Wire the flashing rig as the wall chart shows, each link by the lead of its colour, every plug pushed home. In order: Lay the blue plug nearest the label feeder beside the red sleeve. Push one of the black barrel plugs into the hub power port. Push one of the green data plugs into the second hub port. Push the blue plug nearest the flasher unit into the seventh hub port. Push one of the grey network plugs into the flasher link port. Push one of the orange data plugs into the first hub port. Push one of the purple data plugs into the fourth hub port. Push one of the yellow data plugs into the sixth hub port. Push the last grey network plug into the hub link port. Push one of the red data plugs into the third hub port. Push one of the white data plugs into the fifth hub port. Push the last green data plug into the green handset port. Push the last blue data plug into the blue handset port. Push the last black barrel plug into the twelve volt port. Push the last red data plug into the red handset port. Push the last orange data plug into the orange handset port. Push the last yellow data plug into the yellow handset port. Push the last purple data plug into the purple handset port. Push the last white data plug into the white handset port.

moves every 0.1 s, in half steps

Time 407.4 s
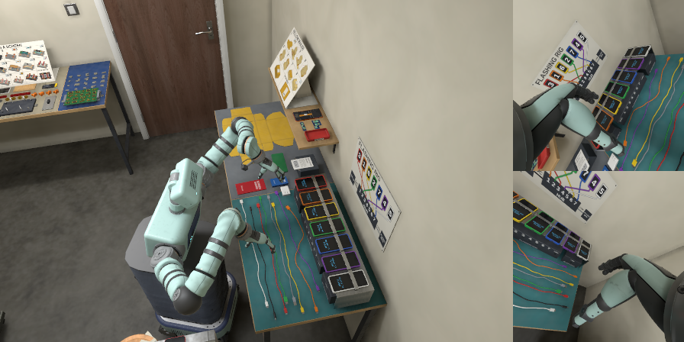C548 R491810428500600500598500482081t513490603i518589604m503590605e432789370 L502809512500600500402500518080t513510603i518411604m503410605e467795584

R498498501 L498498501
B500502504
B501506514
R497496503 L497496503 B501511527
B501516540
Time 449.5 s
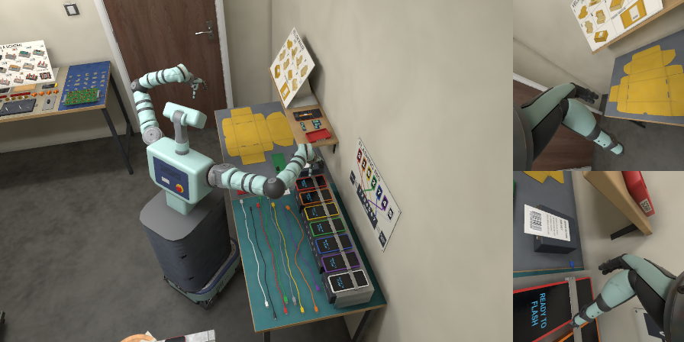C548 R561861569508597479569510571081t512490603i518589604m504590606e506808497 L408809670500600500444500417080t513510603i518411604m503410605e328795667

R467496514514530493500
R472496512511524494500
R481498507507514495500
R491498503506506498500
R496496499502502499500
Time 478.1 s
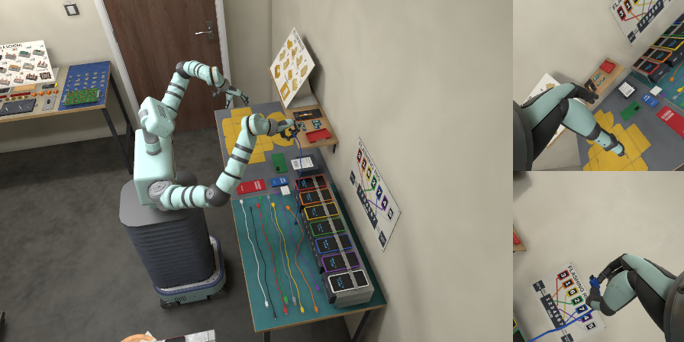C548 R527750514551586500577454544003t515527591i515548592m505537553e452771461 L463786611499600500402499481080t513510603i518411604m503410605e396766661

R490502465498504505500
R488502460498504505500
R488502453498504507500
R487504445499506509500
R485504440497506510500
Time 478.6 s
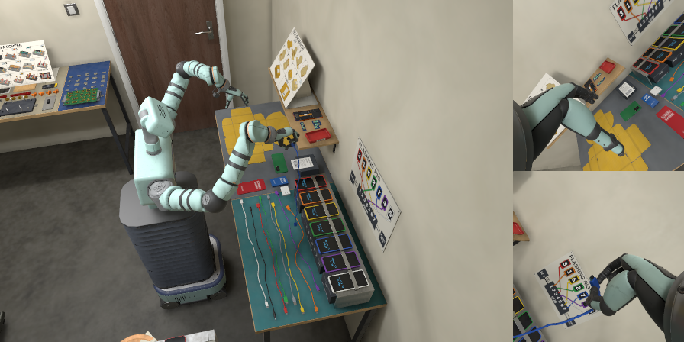C548 R525752502546589497581459542003t515527591i515548592m505537553e449772454 L463786611499600500402499481080t513510603i518411604m503410605e396766661

R485504433497506510500
R483504429497508510500
R481506424496508512500
R481508416496508512500
R480508409496508514500
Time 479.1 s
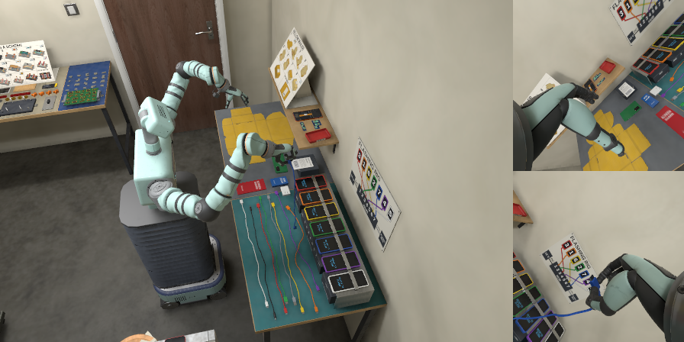C548 R520754481537593492587469537003t515527591i515548592m505537553e443773445 L463786611499600500402499481080t513510603i518411604m503410605e396766661

R479508406496510514500
R478508404496510514500
R479510406495510515500t500518490
R479508410495510515500
R480506414496508512500
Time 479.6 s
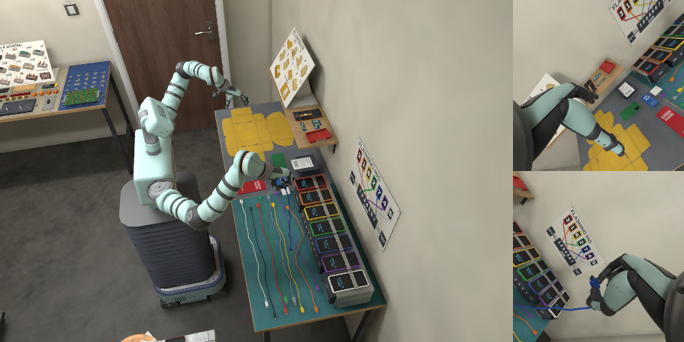C548 R514758454522596486594482530003t514527591i515548592m505537553e437773438 L463786610499600500402499481080t513510603i518411604m503410605e396766661

R481506422495508510500
R483506428495508510500
R483506436497508510500
R485504441497506510500
R488504447496506508500
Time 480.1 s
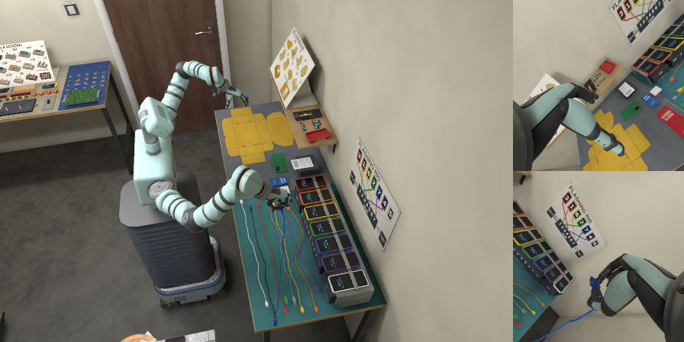C548 R510761434512598482597493524003t513527591i515548592m505537553e435773436 L463786610499600500402499481080t513510603i518411604m503410605e396766661

R488502453496506508500
R488500460496504506500
R489500468498504505500
R491500474
R493500479497502503500
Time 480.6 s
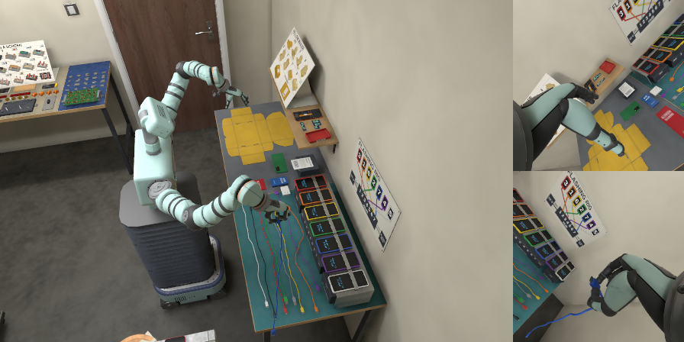C548 R508762423506598481598498521003t513527591i515548592m505537553e435771437 L463786610499600500402499481080t513510603i518411604m503410605e396766661

R492498484497502503500
R494498489
hold
hold
hold
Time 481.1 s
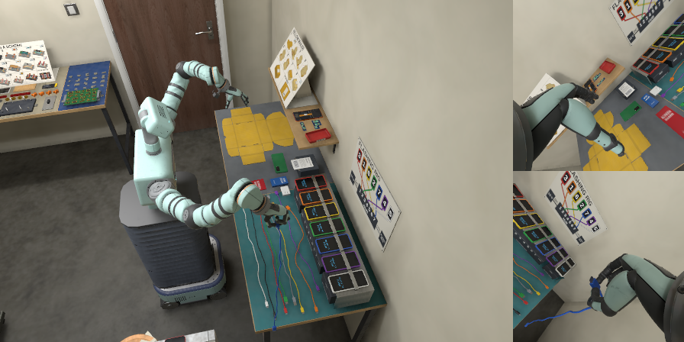C548 R507763420504598480598500520003t513527591i515548592m505537553e435771438 L463786610499600500402499481080t513510603i518411604m503410605e396766661

R496496501
hold
hold
hold
hold
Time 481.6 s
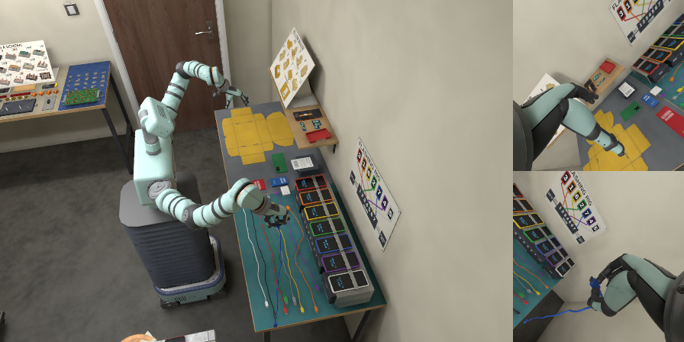C548 R507763420504598480598500520003t513527591i515548592m505537553e435771438 L463786610499600500402499481080t513510603i518411604m503410605e396766661

hold
hold
hold
hold
hold
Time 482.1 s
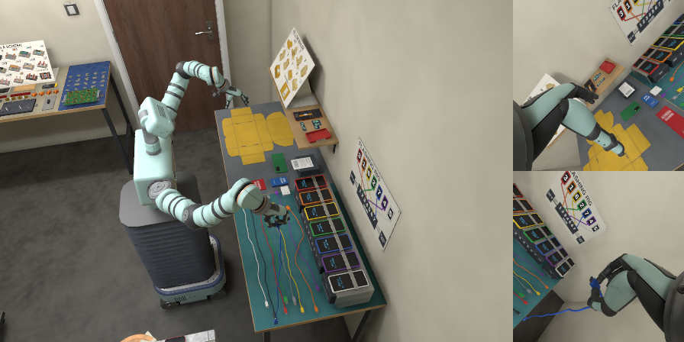C548 R507763420504598480598500520003t513527591i515548592m505537553e435771438 L463786610499600500402499481080t513510603i518411604m503410605e396766661

hold
hold
hold
hold
hold
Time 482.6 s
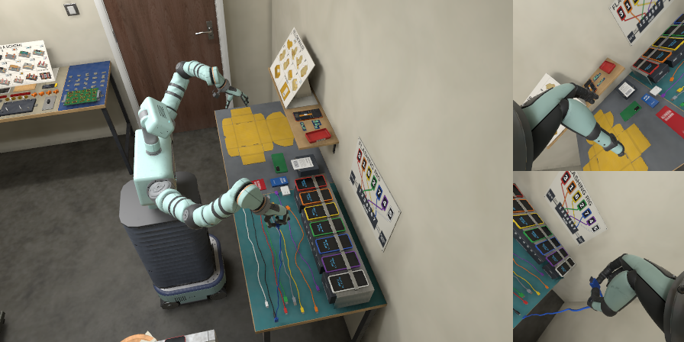C548 R507763420504598480598500520003t513527591i515548592m505537553e435771438 L463786610499600500402499481080t513510603i518411604m503410605e396766661

hold
hold
hold
Rt504517490i504484489
hold
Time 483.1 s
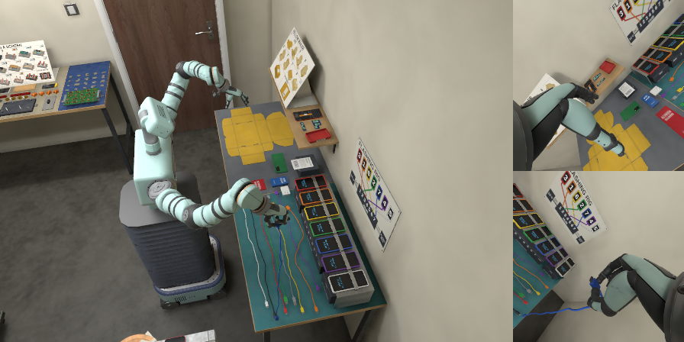C548 R507763420504598480598500520003t513527591i515548592m505537553e435771438 L463786610499600500402499481080t513510603i518411604m503410605e396766661

hold
hold
hold
hold
hold
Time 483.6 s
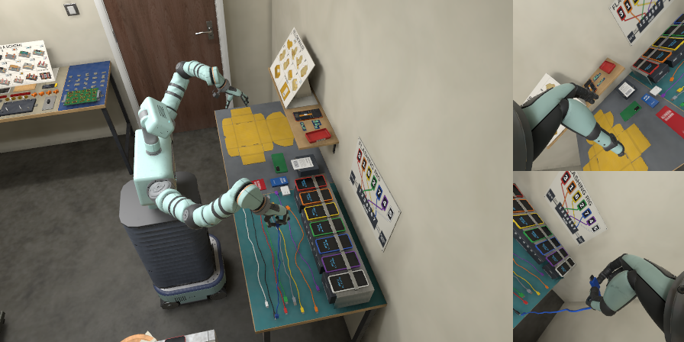C548 R507763420504598480598500520003t515527591i515548592m505537553e435771438 L463786610499600500402499481080t513510603i518411604m503410605e396766661

hold
hold
hold
hold
hold
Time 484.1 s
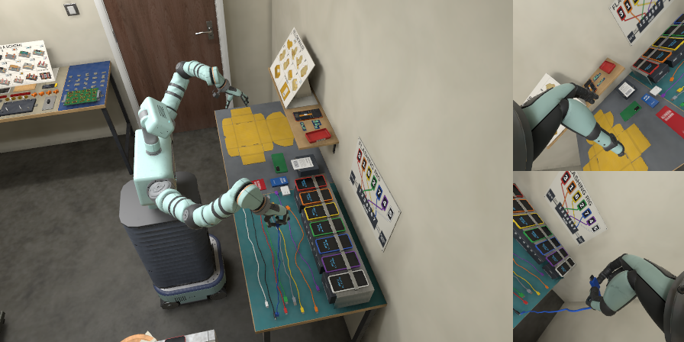C548 R507763420504598480598500520003t515527591i515548592m505537553e435771438 L463786610499600500402499481080t513510603i518411604m503410605e396766661

hold
hold
hold
Rt501518489
hold
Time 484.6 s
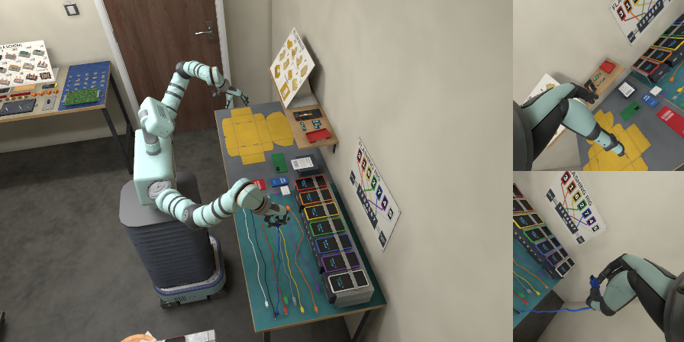C548 R507763420504598480598500520003t515527591i515548592m505537553e435771438 L463786610499600500402499481080t513510603i518411604m503410605e396766661

hold
hold
hold
hold
hold
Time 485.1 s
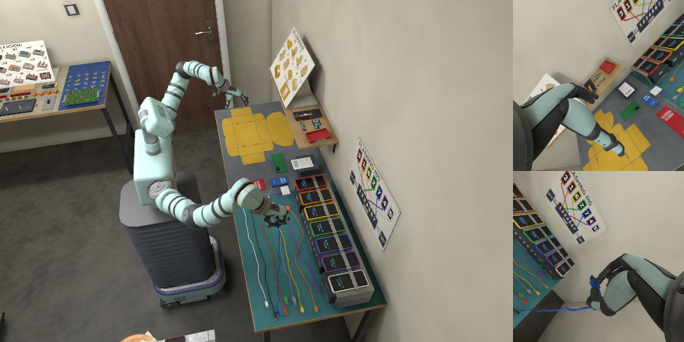C548 R507763420504598480598500520003t515527591i515548592m505537553e435771438 L463786610499600500402499481080t513510603i518411604m503410605e396766661

hold
hold
hold
hold
hold
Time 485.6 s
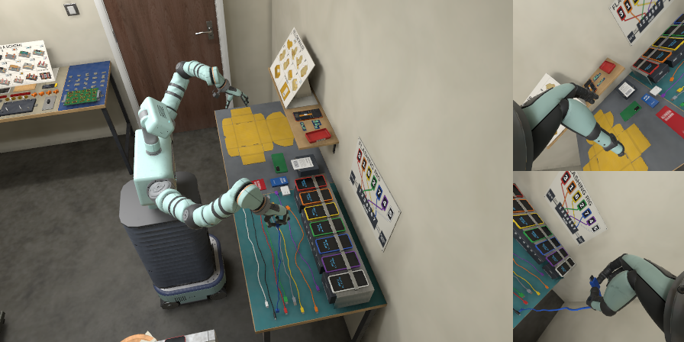C548 R507763420504598480598500520003t515527591i515548592m505537553e435771438 L463786610499600500402499481080t513510603i518411604m503410605e396766661

hold
hold
hold
hold
hold
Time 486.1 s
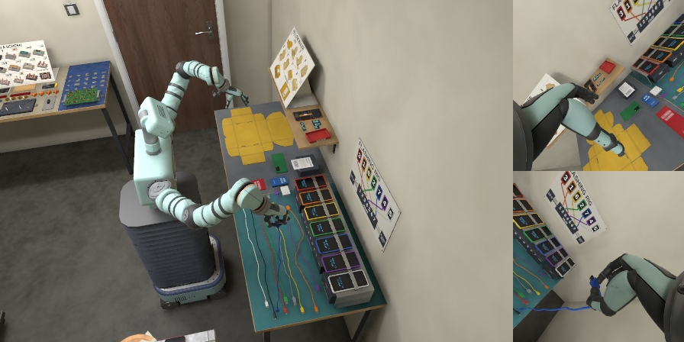C548 R507763420504598480598500520003t515527591i515548592m505537553e435771438 L463786610499600500402499481080t513510603i518411604m503410605e396766661

hold
hold
hold
hold
hold
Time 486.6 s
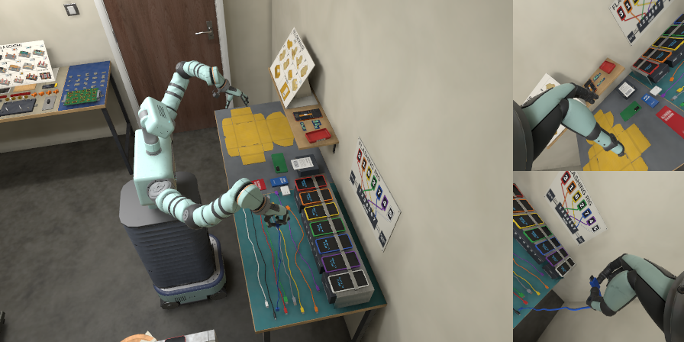C548 R507763420504598480598500520003t515527591i515548592m505537553e435771438 L463786610499600500402499481080t513510603i518411604m503410605e396766661

hold
hold
hold
hold
R496498501
R496502501
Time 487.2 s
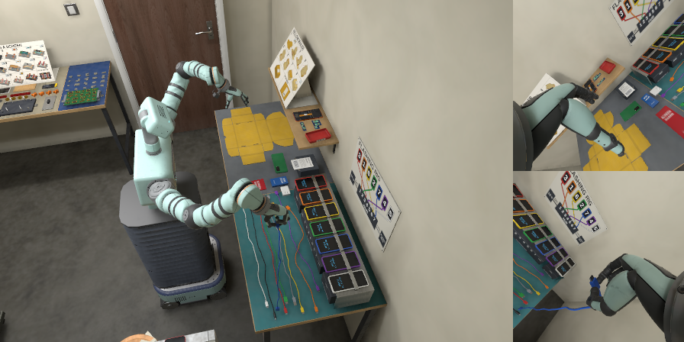C548 R507763420504598480598500520003t515527591i515548592m505537553e435771438 L463786610499600500402499481080t513510603i518411604m503410605e396766661

R497508503
R496514506
R495518510
R493520517
R490518527
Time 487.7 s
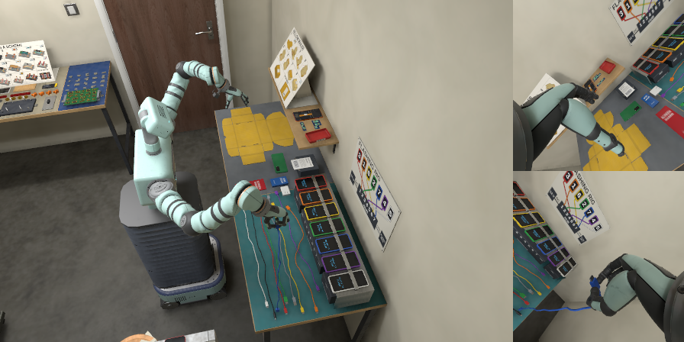C548 R507768422504598479598500519003t515527591i515548592m505537553e432776433 L463786610499600500402499481080t513510603i518411604m503410605e396766661

R489516536
R488518543
R487520547
R487524552
R486526556503500501500
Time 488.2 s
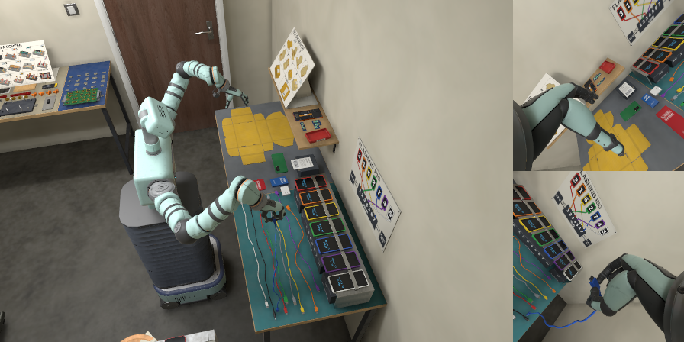C548 R504774434505598479598500520003t514527591i515548592m505537553e427779427 L463786610499600500402499481080t513510603i518411604m503410605e396766661

R487526558
R485528560
R484532563
R483534566e490500495
R484538569
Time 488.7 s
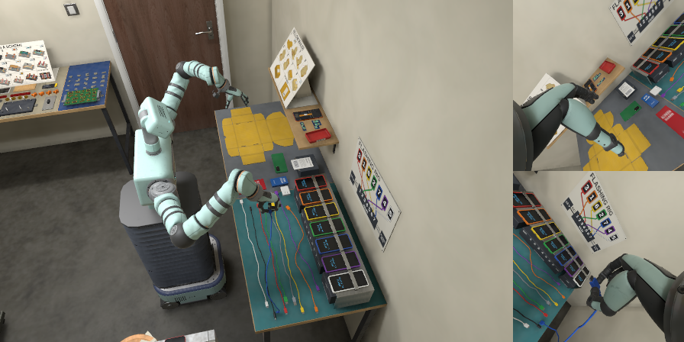C548 R501784450504598479598500519003t514527591i515548592m505537553e423781425 L463786610499600500402499481080t513510603i518411604m503410605e396766661

R483540572
R484544574
R482546574
R482548574
R484550574
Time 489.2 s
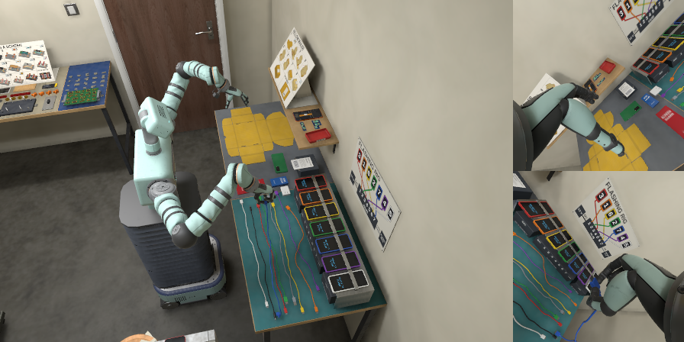C548 R497798471504598479598500519003t514527591i515548592m505537553e425782425 L463786611499600500402499481080t513510603i518411604m503410605e396766661

R484554574
R481556573
R481558573
R483560572
R483560572
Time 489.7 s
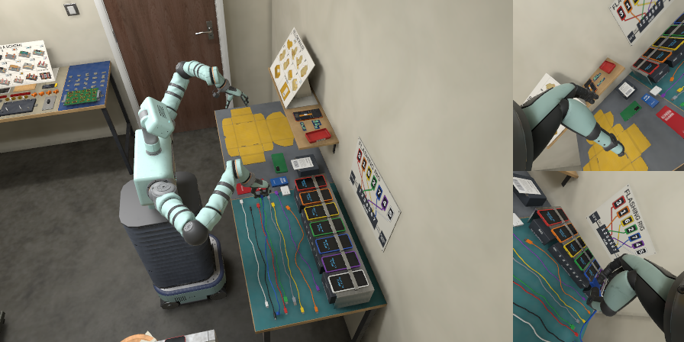C548 R493814491504598479598500519003t514528591i515548592m505537553e434785430 L463786611499600500402499481080t513510603i518411604m503410605e396766661

R483560572500498500500
R482562570
R484564569500496500500
R484564567500496500500
R484566567500496500500
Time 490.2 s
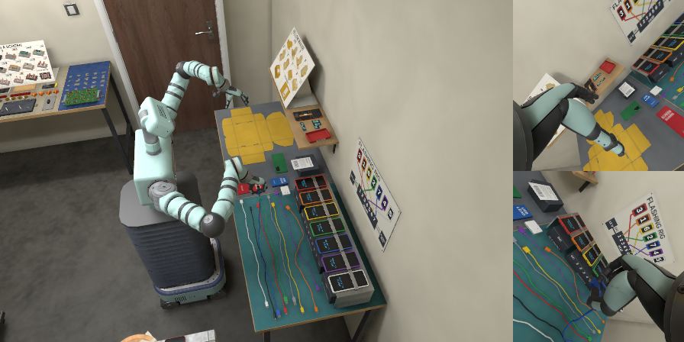C548 R489833511505598479598500521003t514528591i515548592m505537553e449790442 L463786611499600500402499481080t513510603i518411604m503410605e396766661

R484566567500496500500
R483566566499496498500
R484564561499496498500
R487566558498494501500
R485566554498494501500
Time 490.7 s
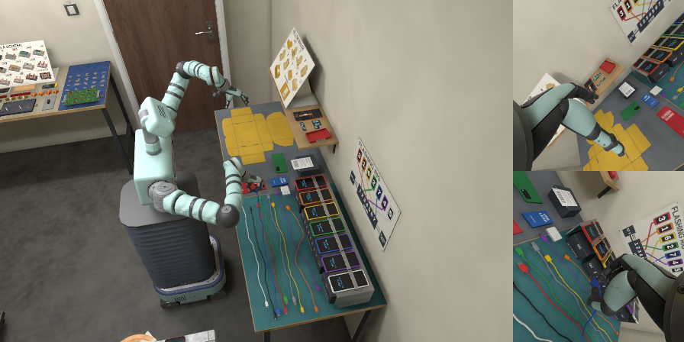C548 R486852529506597477597500525002t514528591i515548592m505537553e460801458 L463786611499600500402499481080t513510603i518411604m503410605e396766661

R485566552499496498500
R487566552499496498500
R488566551499496498500
R488564549497496499500
R489564546497496499500
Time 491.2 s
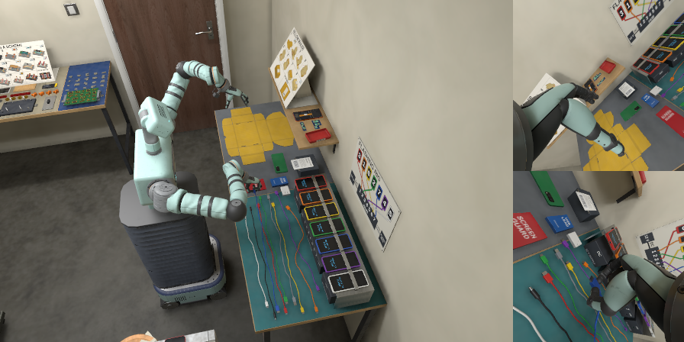C548 R483872543507597475596501529002t514528591i515548592m505537553e466814475 L463786611499600500402499481080t513510603i518411604m503410605e396766661

R489562542499496498500
R489558540499494498500
R490556538499494498500
R491556535499496498500
R492554532497496499500
